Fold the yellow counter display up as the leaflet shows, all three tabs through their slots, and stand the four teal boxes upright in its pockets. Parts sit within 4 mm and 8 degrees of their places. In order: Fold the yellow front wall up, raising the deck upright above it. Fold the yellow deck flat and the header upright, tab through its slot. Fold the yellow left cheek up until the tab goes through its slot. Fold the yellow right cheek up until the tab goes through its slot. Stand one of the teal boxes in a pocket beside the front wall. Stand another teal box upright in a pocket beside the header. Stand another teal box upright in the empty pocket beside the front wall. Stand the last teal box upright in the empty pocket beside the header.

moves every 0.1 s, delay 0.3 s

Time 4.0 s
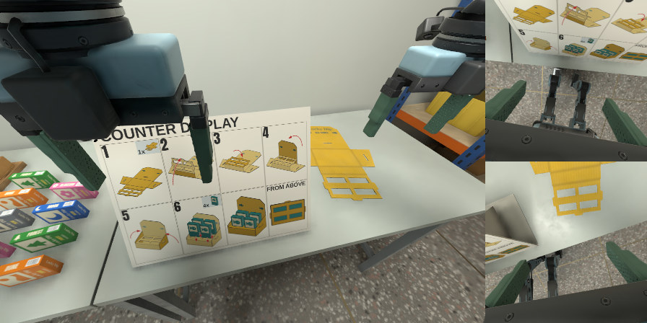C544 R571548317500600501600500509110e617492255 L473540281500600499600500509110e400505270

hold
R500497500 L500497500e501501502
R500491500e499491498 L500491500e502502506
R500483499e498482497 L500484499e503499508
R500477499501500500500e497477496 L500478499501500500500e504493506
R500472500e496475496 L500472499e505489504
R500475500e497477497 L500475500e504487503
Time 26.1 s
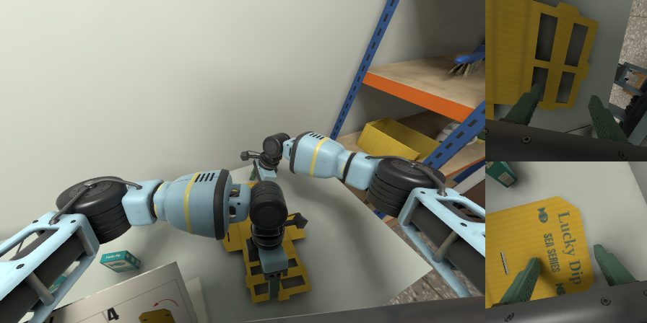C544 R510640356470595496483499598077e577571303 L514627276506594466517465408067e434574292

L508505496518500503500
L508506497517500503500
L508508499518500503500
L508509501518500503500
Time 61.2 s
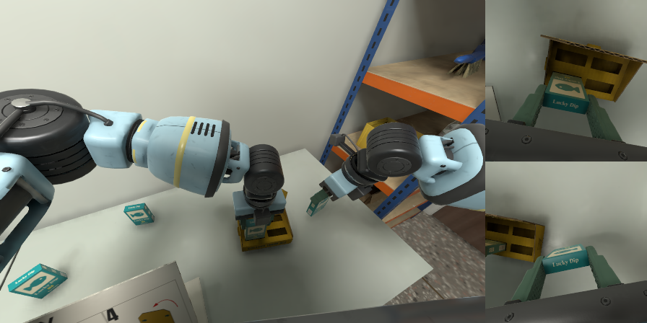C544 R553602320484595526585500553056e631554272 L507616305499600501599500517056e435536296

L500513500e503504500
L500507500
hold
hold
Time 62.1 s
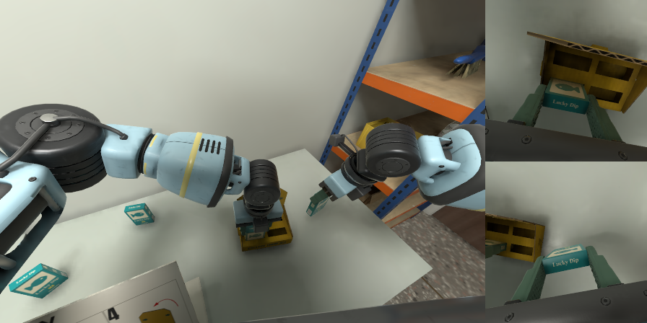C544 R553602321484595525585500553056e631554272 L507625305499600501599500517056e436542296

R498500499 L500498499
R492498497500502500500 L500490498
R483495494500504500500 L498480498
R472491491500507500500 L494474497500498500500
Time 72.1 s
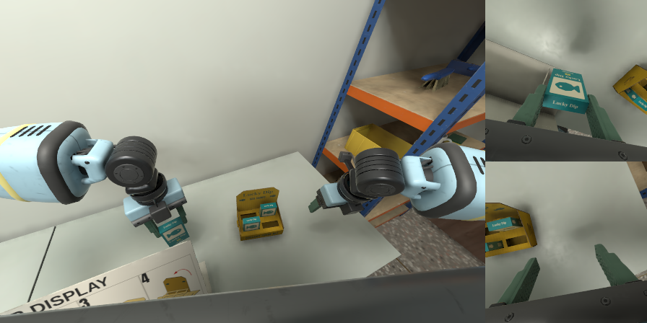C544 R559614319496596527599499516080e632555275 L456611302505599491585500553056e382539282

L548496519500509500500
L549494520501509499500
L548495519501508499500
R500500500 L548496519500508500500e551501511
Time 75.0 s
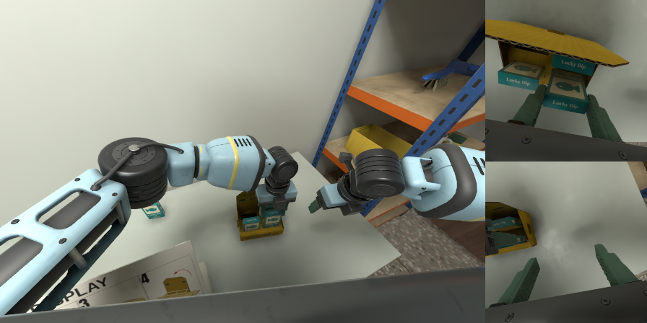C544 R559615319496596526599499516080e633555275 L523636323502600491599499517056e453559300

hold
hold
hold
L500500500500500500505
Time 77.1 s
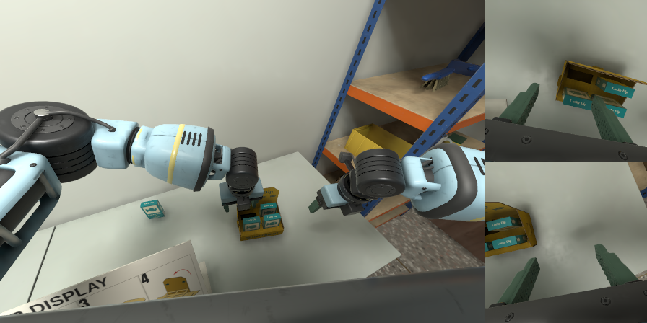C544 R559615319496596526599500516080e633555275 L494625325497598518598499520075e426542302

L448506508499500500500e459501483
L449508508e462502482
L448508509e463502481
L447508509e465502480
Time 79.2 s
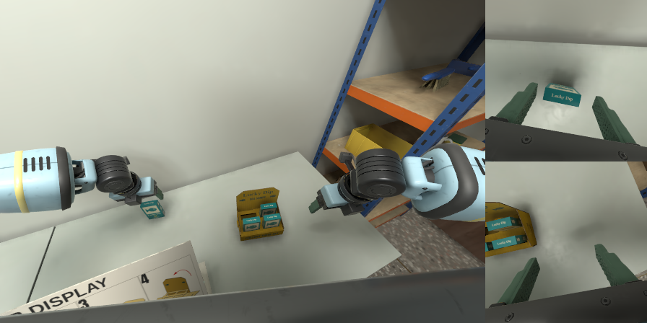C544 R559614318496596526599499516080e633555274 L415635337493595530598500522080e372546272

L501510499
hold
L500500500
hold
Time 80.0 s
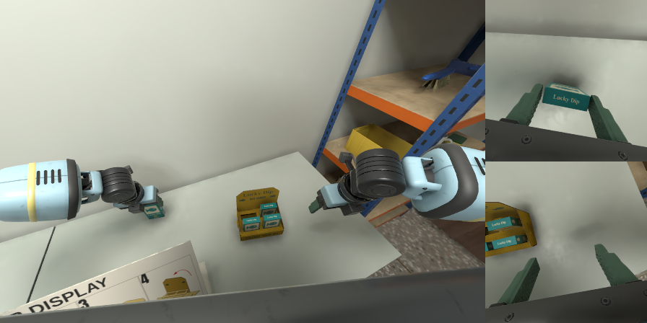C544 R559614318496596526599499516080e633555274 L414643336493595531598500522065e372551272

L500498500
L501491500
L503482499
L513474498e501485501
L525470496500501500500
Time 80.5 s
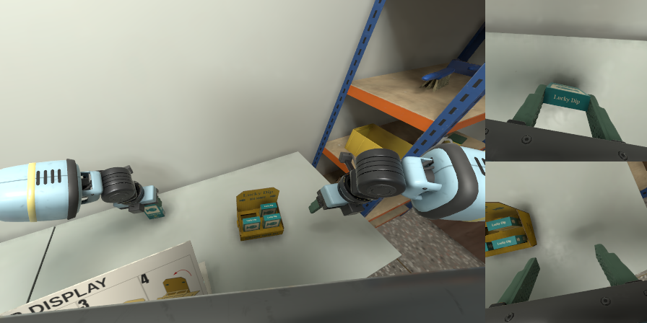C544 R559614318496596526599499516080e633555274 L414643335493595531598500522056e372551272

L537469494
L543472492
L547474491e521486520
L548476492e525486523
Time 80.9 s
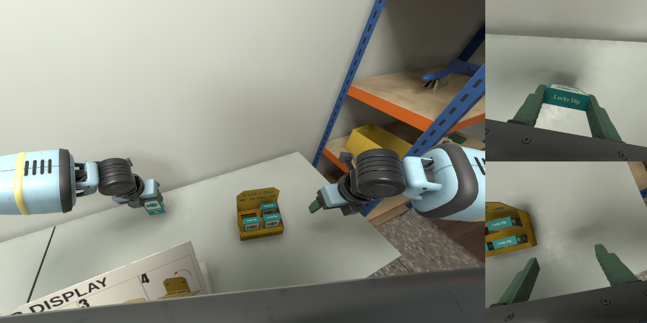C544 R559614318496596526599499516080e633555275 L420632335494595531598500521056e372545272

L550479493e529488524
L550483493e532491525
L552483494500501500500e536490524
L552488494e539493523
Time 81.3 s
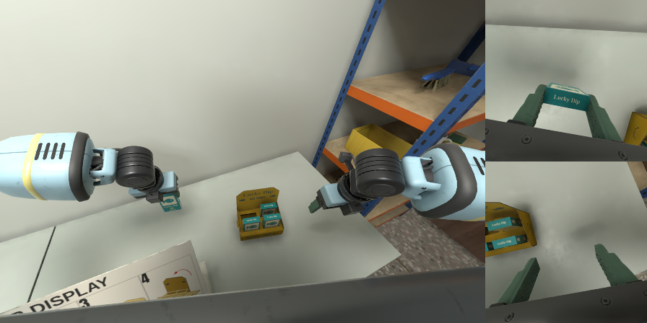C544 R559615319496596526599499516080e633555275 L440621332494595531598500521056e381540281

L553486495e542493522
L553489494e543495520
L553492495e545498518
L553494498501501499500e547499514
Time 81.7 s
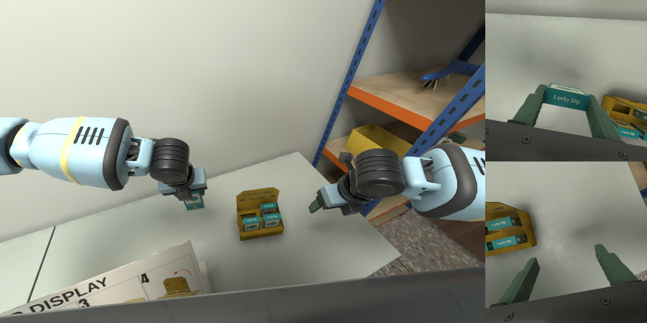C544 R559615319496596526599499516080e633555275 L462614329493595531598500520056e396536291

L551505500
L547514504500502500500
L538527507
L529534510
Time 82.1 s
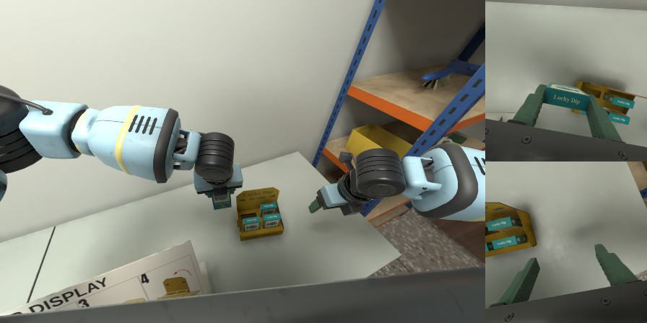C544 R559615319496596526599499516080e633555275 L484610327494595531598500520056e416535299

L517536507500501499500e521522503
L507532504
L502521502
L501511500
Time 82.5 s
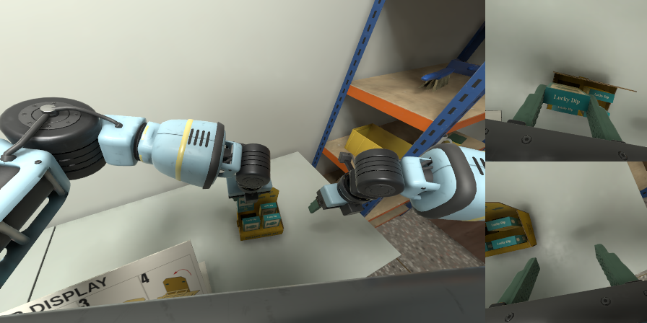C544 R559615319496596526599499516080e632555275 L502620330494595531598501518056e433543303

L500505500
L499502500
hold
hold
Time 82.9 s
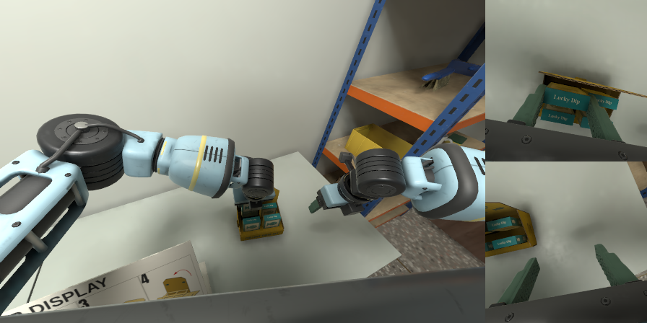C544 R559614318496596526599499516080e633555274 L504630331495595531598500517056e437549303

L499504499501500500500
L499508498502500500500
L500511498
L500511500
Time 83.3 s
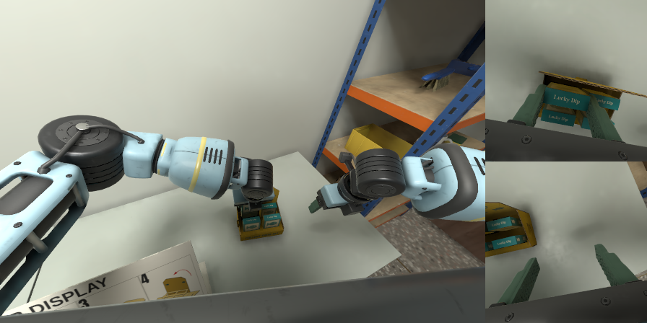C544 R559615318496596526599499516080e633555274 L504630331495595531598500517056e437549303

L500516500
L500520500
L500519500e505509499
L500513500
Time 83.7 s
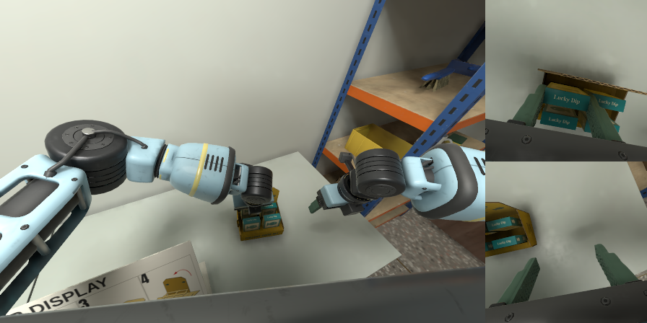C544 R559615318496596526599499516080e633555275 L503634330495594532599500517056e437552303

L500506500
hold
hold
L500500500500500500506
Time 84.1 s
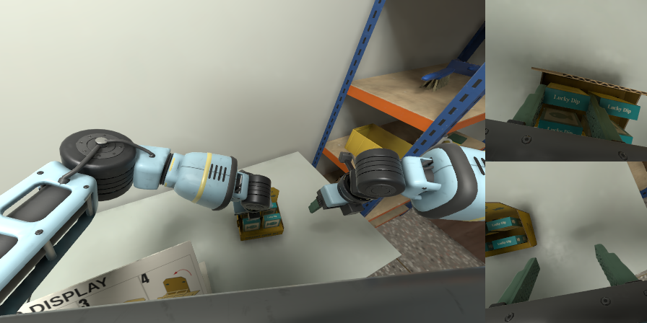C544 R559615319496596526599499516080e633555275 L503642331494594532598500517056e438556302

hold
hold
hold
L500498500
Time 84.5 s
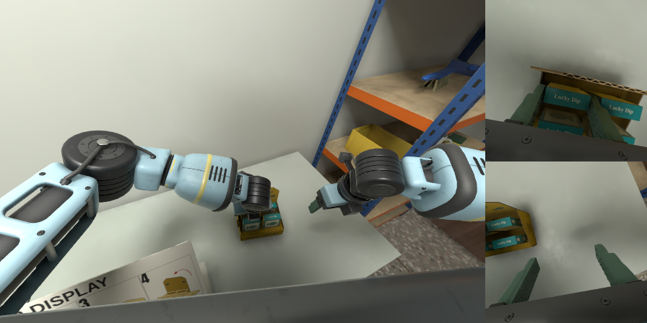C544 R559615319496596526599499516080e633555275 L503643330495594532598500517062e438556302

L500491499
L499483498
L497476496
L493472493499500500505
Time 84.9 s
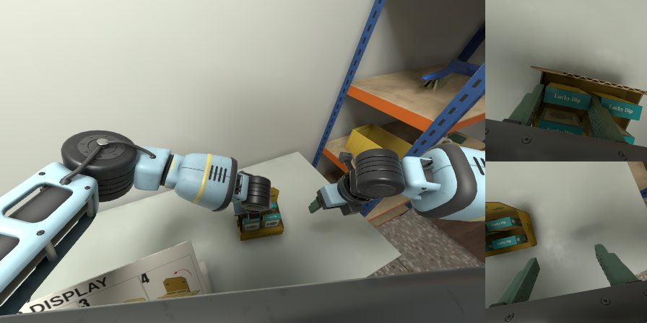C544 R559615319496596526599500516080e633555275 L503642330494594532598500517062e438556302

L483476489e481480500
L473483485498500500506
L465485482497500500500
L461485481497500500505
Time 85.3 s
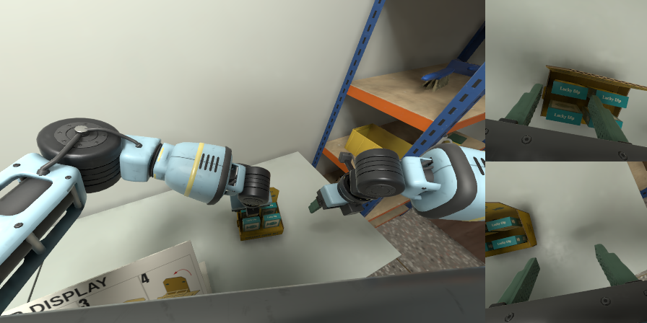C544 R559615319496596526599500516080e632555275 L501631328495595532599500517067e435550303

L461486480497500500500e460485491
L464488482497500500500e464486489
L474491487e473490491
L483494491498500500500
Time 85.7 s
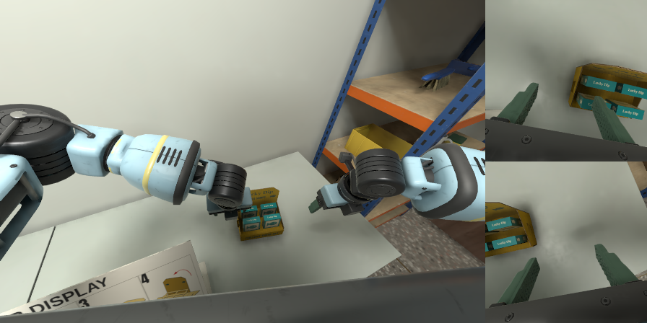C544 R559615319496596526599500516080e633555274 L486625320495596529599500517078e420544301

L490497495
L494497498499500500503
L497499499
hold
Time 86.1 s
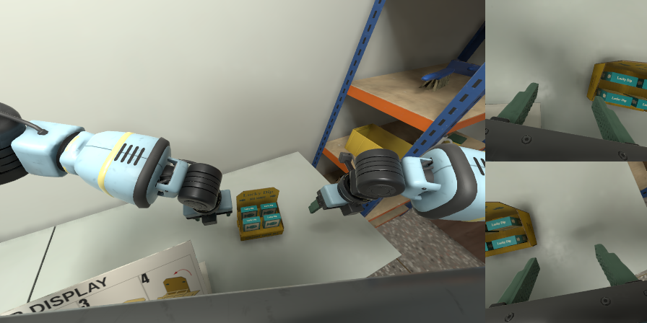C544 R559615318496596526599500516080e633555275 L476621314496597526599500517078e408539297

hold
hold
hold
hold
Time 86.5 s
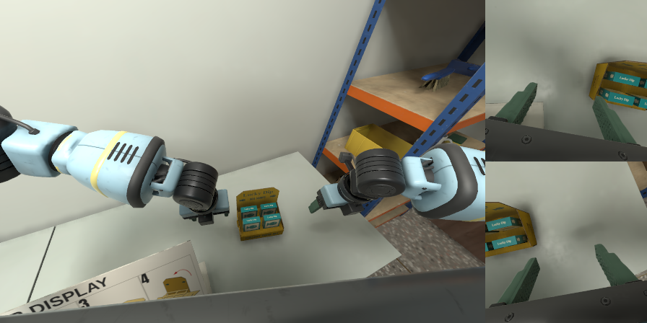C544 R559615318496596526599499516080e633555275 L475620314496597525599500517081e406539296

hold
hold
hold
hold
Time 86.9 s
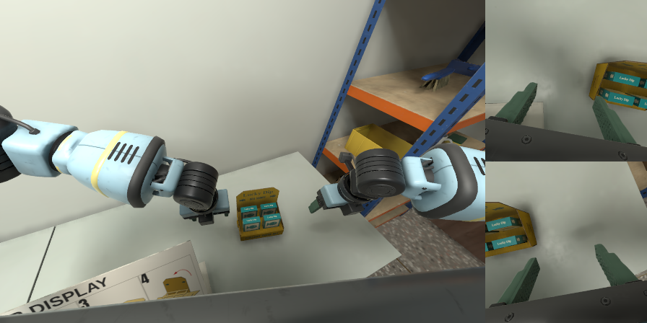C544 R559615318496596526599499516080e633555275 L475620314496597525599500517081e406539296

hold
hold
hold
hold
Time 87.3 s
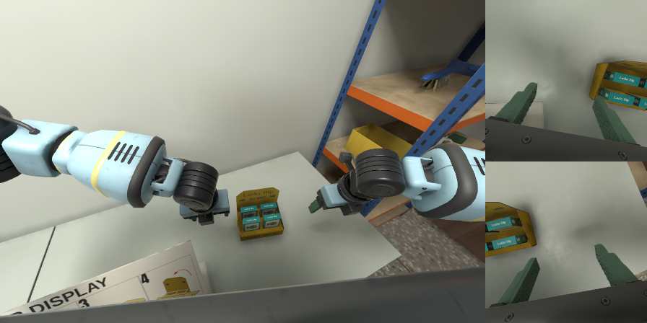C544 R559615318496596526599499516080e633555275 L475620314496597525599500517081e406539296

done
